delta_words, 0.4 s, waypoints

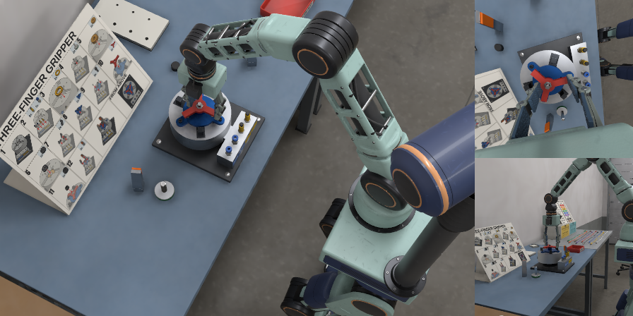R -63 1702 863, 0 100 0, 89 0 -46, 62. Base. Camera 1849, 1 92 39, 100 -1 0

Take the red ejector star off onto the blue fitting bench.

R up 15 tipaway 0 close 10 B500500500
